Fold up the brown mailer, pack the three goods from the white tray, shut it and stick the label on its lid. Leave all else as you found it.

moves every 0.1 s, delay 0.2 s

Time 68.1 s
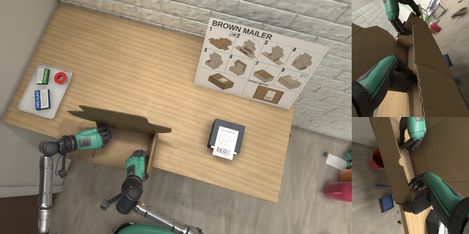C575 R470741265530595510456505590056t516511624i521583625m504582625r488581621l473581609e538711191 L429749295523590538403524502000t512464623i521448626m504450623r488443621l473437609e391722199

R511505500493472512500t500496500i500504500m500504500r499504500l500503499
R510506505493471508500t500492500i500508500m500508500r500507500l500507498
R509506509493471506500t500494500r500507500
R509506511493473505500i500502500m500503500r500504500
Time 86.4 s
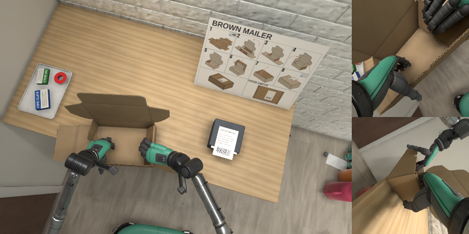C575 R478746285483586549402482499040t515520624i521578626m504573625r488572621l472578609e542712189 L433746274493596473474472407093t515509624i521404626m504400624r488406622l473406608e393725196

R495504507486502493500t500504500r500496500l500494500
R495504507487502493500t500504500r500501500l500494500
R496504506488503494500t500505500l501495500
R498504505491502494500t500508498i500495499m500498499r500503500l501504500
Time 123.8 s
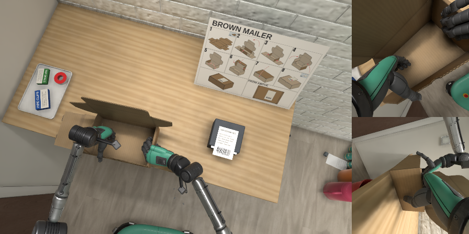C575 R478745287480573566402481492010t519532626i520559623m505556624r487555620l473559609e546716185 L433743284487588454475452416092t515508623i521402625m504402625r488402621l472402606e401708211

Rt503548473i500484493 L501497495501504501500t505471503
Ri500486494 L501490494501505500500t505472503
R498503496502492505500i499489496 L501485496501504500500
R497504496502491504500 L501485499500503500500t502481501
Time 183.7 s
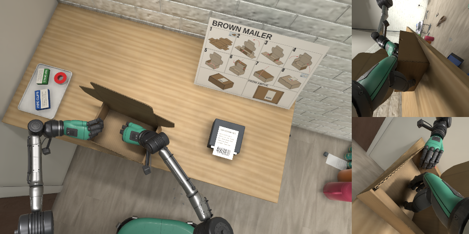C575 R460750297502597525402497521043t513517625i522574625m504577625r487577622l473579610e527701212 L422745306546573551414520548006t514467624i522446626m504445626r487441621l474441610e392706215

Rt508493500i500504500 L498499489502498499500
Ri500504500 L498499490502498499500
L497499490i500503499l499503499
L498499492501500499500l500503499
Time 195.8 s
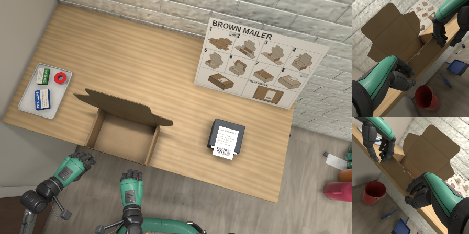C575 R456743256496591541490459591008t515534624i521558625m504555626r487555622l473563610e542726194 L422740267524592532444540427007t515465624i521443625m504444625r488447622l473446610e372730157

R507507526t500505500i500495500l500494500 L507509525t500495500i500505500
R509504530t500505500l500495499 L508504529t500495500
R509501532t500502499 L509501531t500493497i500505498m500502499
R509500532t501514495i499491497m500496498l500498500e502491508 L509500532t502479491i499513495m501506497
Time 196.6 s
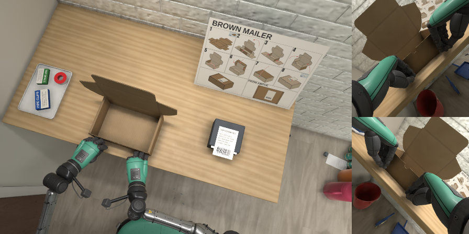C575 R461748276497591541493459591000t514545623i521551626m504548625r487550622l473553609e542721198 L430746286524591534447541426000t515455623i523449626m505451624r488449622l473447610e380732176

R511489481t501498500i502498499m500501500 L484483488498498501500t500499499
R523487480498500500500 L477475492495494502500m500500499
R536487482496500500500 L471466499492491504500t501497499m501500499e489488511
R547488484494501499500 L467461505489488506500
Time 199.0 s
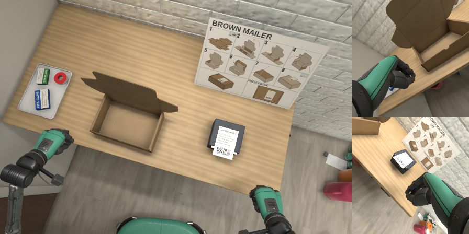C575 R568719238501600501500499600000t514542623i522552626m504549625r487550622l473553609e600663135 L405720286505599516466517408000t515458623i522448626m504450625r488449622l473447610e370719187

hold
B502501500
B507503499
B514505499
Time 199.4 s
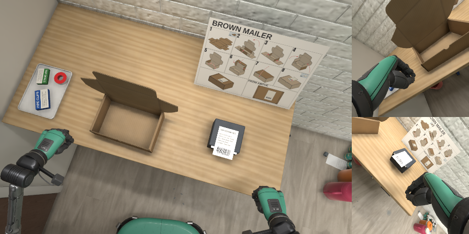C575 R568719238501600500500500600000t515542623i522552626m504549625r487550622l473553609e600663135 L405720286505599516466517408000t515458623i522448626m504450625r488449622l473447610e370719187

B521507498
B527509498
B532511497
B536513497
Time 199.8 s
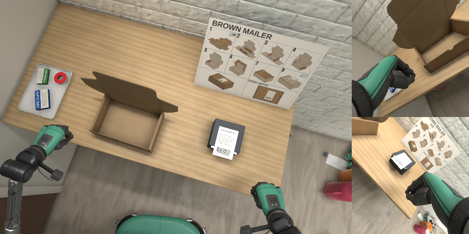C575 R567719244501600500500500600000t515542623i522552626m504549625r487550622l473553609e598663143 L404720293505599516466517408000t515458623i522448626m504450625r488449622l473447610e368719196

B539514497
B541515497
Rt500502499 B542515496
B542515496
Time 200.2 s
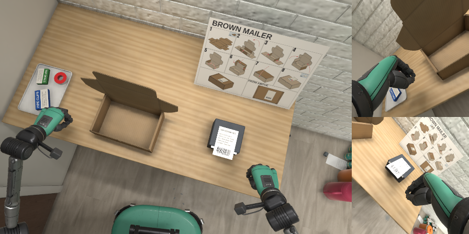C575 R564719259501600500501500600000t515542623i522552626m504549625r487550622l473553609e594663159 L401720310505599516465517408000t515458623i522448626m504450625r488449622l473447610e365719214

B541514497
B539514497
B535512497
B530511497
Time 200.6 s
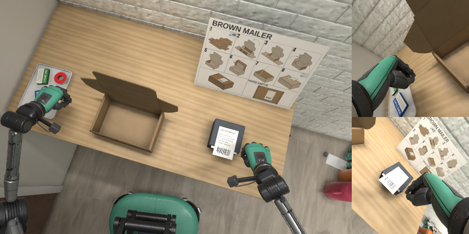C575 R561719277501600500502500600000t515542623i522552626m504549625r487550622l473553609e590663175 L399720329506599516464517408000t515458623i522448626m504450625r488449622l473447610e361719233

B524509498
B519506499
B513502499
L504499500500500500500
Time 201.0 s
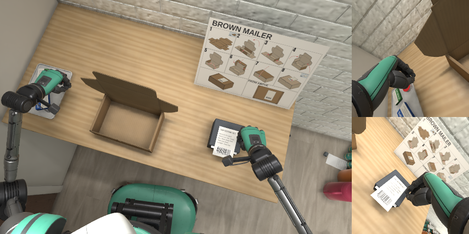C575 R557719288501600500503500600000t515542623i522552626m504549625r487550622l473553609e587663185 L396721342506599516463517409000t515458623i522448626m504450625r488449622l473447610e359719244

hold
hold
hold
hold
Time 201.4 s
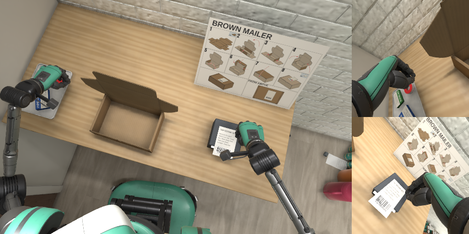C575 R558719290501600500503500600000t515542623i522552626m504549625r487550622l473553609e587663186 L397720344506599516463517409000t515458623i522448626m504450625r488449622l473447610e359719246

hold
hold
hold
hold
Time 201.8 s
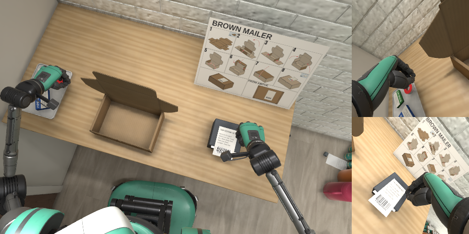C575 R558718290501600500503500600000t515542623i522552626m504549625r487550622l473553609e587663186 L397720344506599516463517409000t515458623i522448626m504450625r488449622l473447610e359719246

hold
hold
L484503515495513503500t500501500i500499500m499497501r499497501l499497501
L468506527491526506500t500515502i501485502m499486502r499486502l498487502
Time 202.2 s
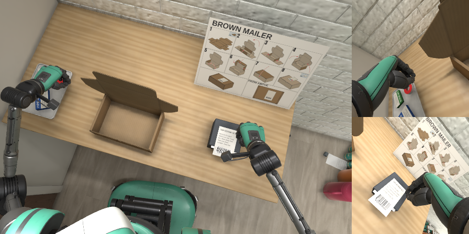C575 R558718290501600500503500600000t515542623i522552626m504549625r487550622l473553609e587663186 L397720343506599516463517409000t515458623i522448626m504450625r488449622l473447610e359719246

L461509532490529506500t500531502i502471502m499467503r499468501l498473502
L464516529492525504500t500532501i499473500m500468500r500468499l500470499
L471528523495516503500t500522499i498479498r501478498
L477537517498507502500m501491498l502489497
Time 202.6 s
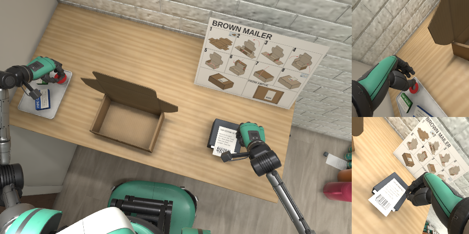C575 R558718290501600500503500600000t515542623i522552626m504549625r487550622l473553609e587663186 L384723353502600503434503425037t515479626i523427628m503427628r486426624l470426612e362706261

L487528509
Ri499497499
L500502501
hold
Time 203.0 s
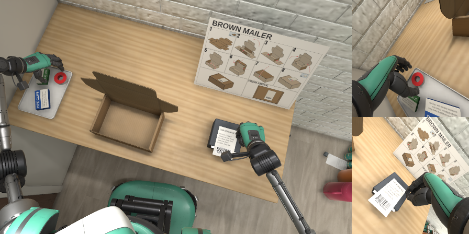C575 R558718290501600500503500600000t515542623i522552626m504549625r487550622l473553609e587663186 L376734359501600499426500432067t515494624i521413626m504413626r487412622l472410609e365704265

L501503501
L503511504
L505519506
L505523506
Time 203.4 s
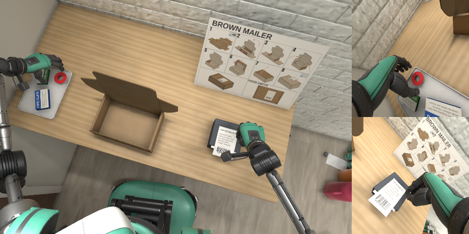C575 R558718290501600500503500600000t514542623i521552626m504549625r487550622l473553609e587663186 L376735359500600500427500432067t515494624i521413626m504412626r487412622l472410609e366704265

L503523504
L502521502
L501519501
L501512501
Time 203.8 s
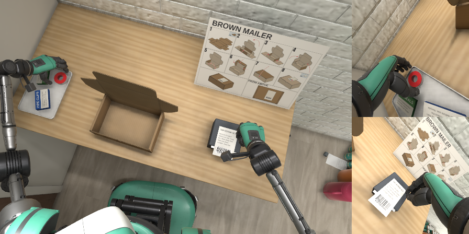C575 R558719290501600500503500600000t514542623i521552626m504549625r487550622l473553609e587663186 L377744361500600500427500432067t515494624i521413626m504412626r487412622l472410609e368706266

hold
hold
Lm499497501
Lt500497500i500501500m499502501r500502500l500502500
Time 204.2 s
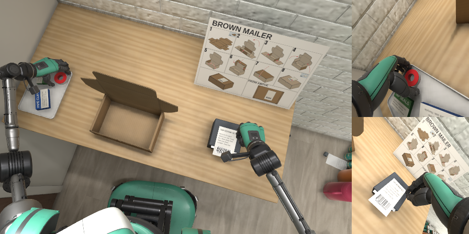C575 R558718289501600500503500600000t514542623i521552626m504549625r487550622l473553609e587663186 L377748361501600501427501432066t515495624i521413626m505415625r487412622l472410609e369707265

Lt500495500i500503500m499505501r500504500l500505500
L501503500m500505500r500505500l500505500
Lt500496500i500503500m500505500r500505500l500505500
Lt500496500i500503500m500505500r500500499l500505500
Lt500496500i500504500m500505500r500499500l500505500
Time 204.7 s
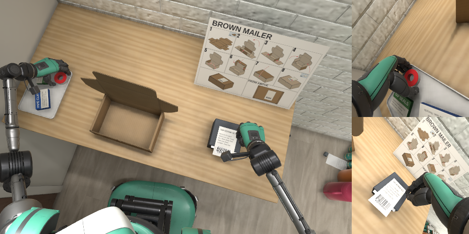C575 R558719290501600500503500600000t514542623i521552626m504549625r487550622l473553609e587663186 L377748361500600500427500432057t515490624i521416626m504420625r487415622l473416609e369707265

Lt500496500i500504500m500505500l500505500
Lt500501500i500504500m500500499l500505500
Li500505500l500505500
Li500505500l500505500
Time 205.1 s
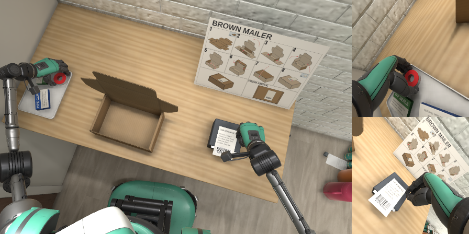C575 R558718290501600500503500600000t514542623i521552626m504549625r487550622l473553609e587663186 L377748361500600500427500432051t515488625i521420626m504424626r487414622l473423609e368707265

Li500506500l500505500
Li500506500m500499501l500505500
Lt500496500i500502500m500500501l500500501
Ri500498499 Lt501490499i500503499m500502500r500501500l500498500
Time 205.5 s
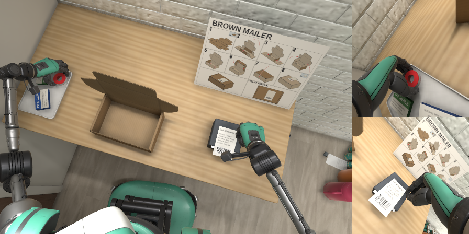C575 R558718290501600500503500600000t514542623i521552626m504549625r487550622l473553609e587663186 L377748361500600500427500432050t515489624i521426626m504423625r487414622l472428609e368707265

Lt501484498i500506498m500503499r500502500
Lt501485498i500509498m500503499
L501500501t501485498i500512498m500505499r500503500l500501500
L501496501l500502500
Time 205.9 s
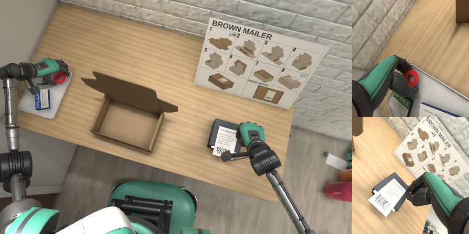C575 R558718290501600500503500600000t514542623i522552625m504549625r487550622l473553609e587663186 L377748361500600500427500432047t515486624i521425626m504423625r487415622l472427609e368707265

L501490501
L502478500r501502500
L504469497
L512468487r500502500
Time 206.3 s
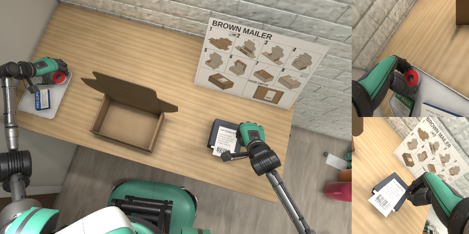C575 R558718290501600500503500600000t514542623i522552625m504549625r487550622l473553609e587663186 L377744361500600500427500432046t515486624i521426626m504424625r487417622l472429609e368706265

L520473476
L527478466
L531481460r500502500
L534483457
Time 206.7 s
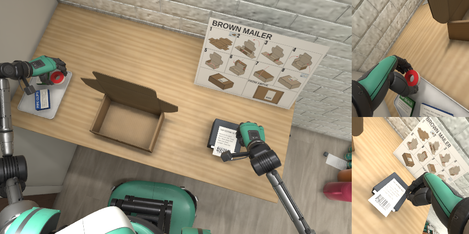C575 R558718290501600500503500600000t514542623i522552625m504549625r487550622l473553609e587663186 L384732352500600500427500432046t515486624i521426626m504424625r487419622l472429609e362710258

L535483456
L535483457i499511498r500502500
L536485459
L541490465
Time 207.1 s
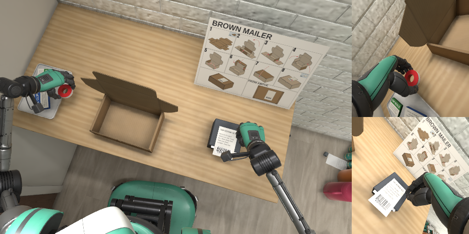C575 R558718290501600500503500600000t514542623i522552625m504549625r487550622l473553609e587663186 L398724333500600501427500432046t515486624i521426626m504424625r488421622l472429609e356714247

L547494471r500502500
Ri500497500 L552499477
L554501482
Ri499497499 L554504484r500502499
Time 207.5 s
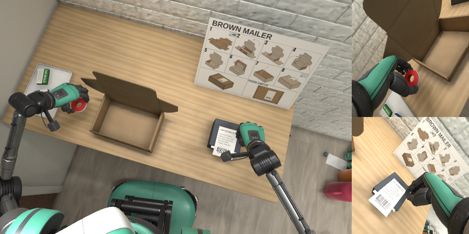C575 R558718290501600500503500600000t514542623i522552626m504549625r487550622l473553609e587663186 L416721319500600500427500431046t515486624i521426626m504424625r488423622l472429609e357717246

L549508485
L534518489
L519524494
L508519498
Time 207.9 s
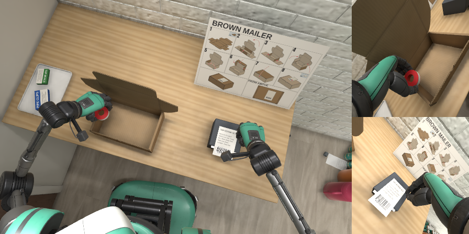C575 R558719290501600500503500600000t514542623i521552626m504549625r487550622l473553609e587663186 L435725313500600500427500431046t515486624i521426626m504424625r488425621l472429609e364721249

Ri500497499
hold
hold
hold
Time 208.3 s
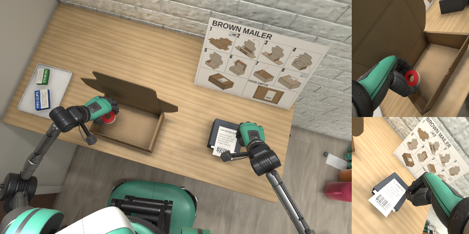C575 R558718290501600500503500600000t514542623i522551626m504549625r487550622l473553609e587663186 L437730312500600500427500432046t515486624i521426626m504424625r488425621l472429609e365723247

hold
L502501502
hold
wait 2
L502510501
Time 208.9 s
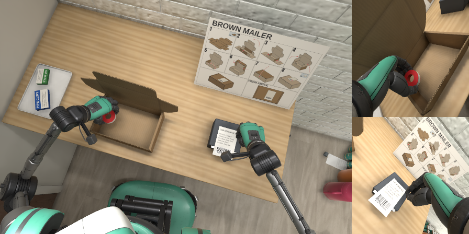C575 R558718290501600500503500600000t514542623i522551626m504549625r487550622l473553609e587663186 L437730312500600500427500432046t515486624i521426626m504424625r488425621l472429609e365723247

L502519501
L501526500
L501527501e499508485
L501527501
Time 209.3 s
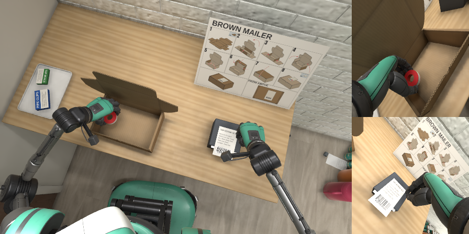C575 R558718290501600500503500600000t514542623i522551626m504549625r487550622l473553609e587663186 L437736312500600499427500432046t515486624i521426626m504424625r488425621l472429609e364724245

L501525500
L501521500
L501516501
L501509501
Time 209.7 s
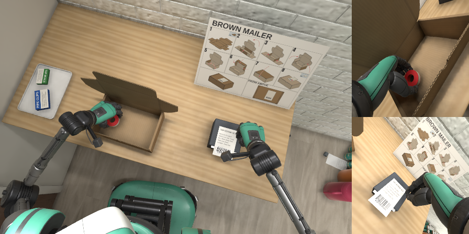C575 R558718290501600500503500600000t514542623i522551626m504549625r487550622l473553609e587663186 L437746312500600499427500432046t515486624i521426626m504424625r488425621l472429609e364727240

L501504500500501501500
hold
hold
Lt501489499i500508499m501503500
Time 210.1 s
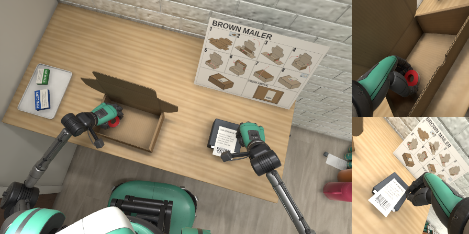C575 R558718290501600500503500600000t514542623i522551626m504549625r487550622l473553609e587663186 L437749312500600500427500432046t515486624i521426626m504424625r488425621l472429609e364727239

Lt500496500i500503500m500501500
Lt500501500i500499500m500499500l500499500
Lt500501500i500499500r500498500l500498500
Lt500502500i500498500m500498500r500497500l500497500
Lt500502500i500498500m500497500r500497500l500497500
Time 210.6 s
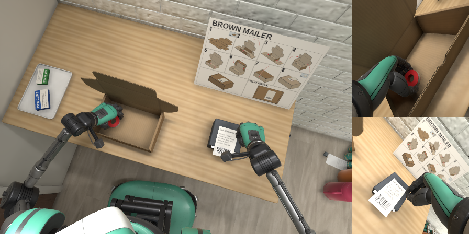C575 R558718290501600500503500600000t514542623i522551626m504549625r487550622l473553609e587663186 L437749312500600500427500432050t515488624i521424626m504423625r488425621l472428609e364727239

Lt500505500i500493500m500494500r500493500l500493500
Lt500509500i500487500m500489500r500488501l500483500
Lt500513500i500484500m500485500r500484501l500482498
Lt501512500i500486499m500486500r500486500l501486496
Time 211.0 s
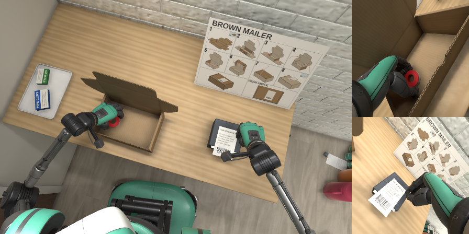C575 R558718290501600500503500600000t514542623i522551626m504549625r487550622l473553609e587663186 L437749312500600500427500432062t514493624i521416626m504416625r487416621l472418610e364727239

Lt501507500r500491500l500492497
hold
L501500501i500499500
L501498501
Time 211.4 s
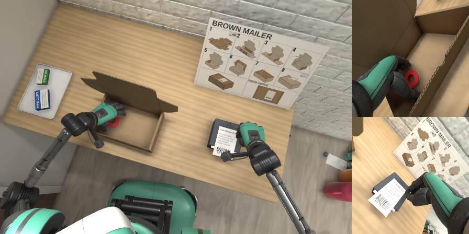C575 R558718290501600500503500600000t514542623i522551626m504549625r487550622l473553609e587663186 L437749312500600500427500432087t515505624i521402625m504402625r487402622l473404607e364727239

L502494501
L502486501
L501478501
L501471501
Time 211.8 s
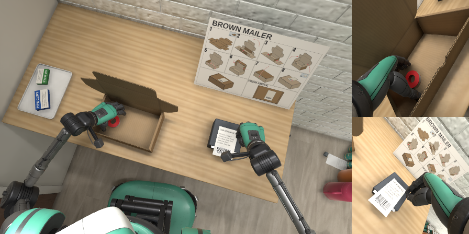C575 R558718290501600500503500600000t514542623i522551626m504549625r487550622l473553609e587663186 L437746312500600500427500432088t515505624i521402625m504402625r487402622l472403606e365727240

L501466500
L500461500
L497461501500499499500
L486469505500497499500
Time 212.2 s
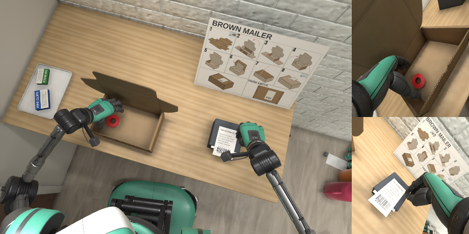C575 R558718290501600500503500600000t514542623i522551626m504549625r487550622l473553609e587663186 L437732312500600500427500432088t515505624i521402625m504402625r487402622l472403606e365723246

L473480510499495500500
L461490515499494501500
L454496518500493500500
L451498520500492500500e484494486
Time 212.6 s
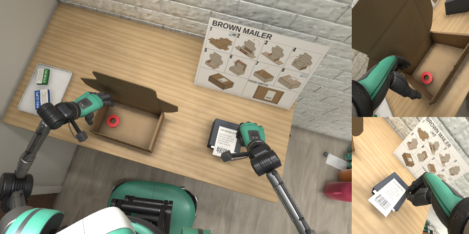C575 R558718290501600500503500600000t514542623i522551626m504549625r487550622l473553609e587663186 L426722315500600500431500428088t515505624i521402625m504402625r487402622l472403606e361719247

L452500521500491501500
L454503524500489501500
L456506527500487501500
L458509530500486501500
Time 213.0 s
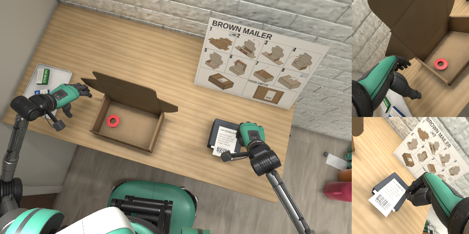C575 R558718290501600500503500600000t514542623i522551626m504549625r487550622l473553609e587663186 L406722324500600500441500419088t515505624i521402625m504402625r487402622l472403606e355716243

L459511532500485501500
L460512532500485501500
L460511532501485501500
L460512532501485501500
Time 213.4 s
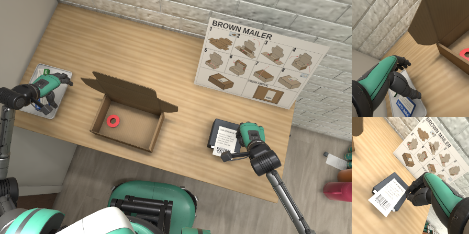C575 R558718290501600500503500600000t514542623i522551626m504549625r487550622l473553609e587663186 L388726337500600499460499409088t515505624i521402625m504402625r487402622l472403606e354714244

L460512533501484501500
L460512533501484501500
L460512533501485501500
L460512532500485501500
